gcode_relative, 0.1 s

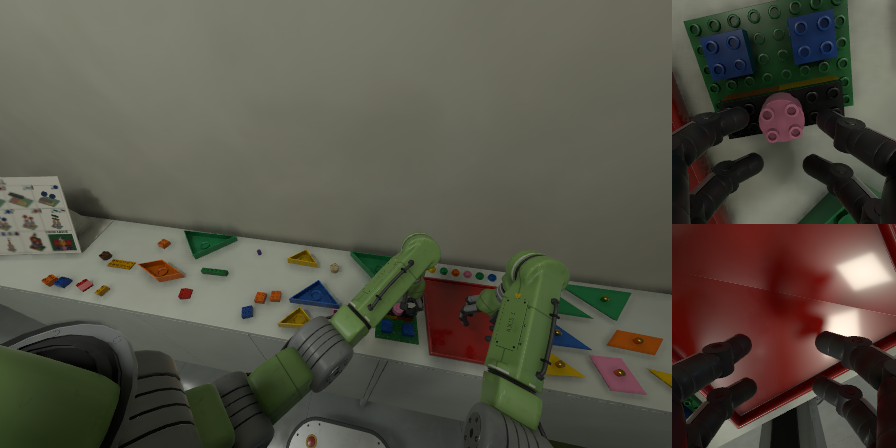R 439 -329 83, 0 0 -100, -53 -85 0, 44, tips 18 -30 146, 18 30 146, -18 29 146, -18 -29 146. L 484 -117 53, -1 0 -100, 19 98 0, 47, tips 19 30 146, 18 -33 147, -18 -23 145, -18 23 145. Base. Camera 114 13 721, 71 13 -70, 18 -98 0

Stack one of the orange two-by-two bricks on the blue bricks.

T1 G91 G1 X0.0 Y0.0 Z0.0 A0.0 B0.0 C0.0 S43.7
T2 G91 G1 X0.0 Y0.0 Z7.7 A0.0 B0.0 C0.0 S43.6
T2 M100 (index) 0.0 1.9 0.0
T2 M100 (middle) 0.0 -1.8 0.3
T2 M100 (ring) 0.0 1.2 0.3
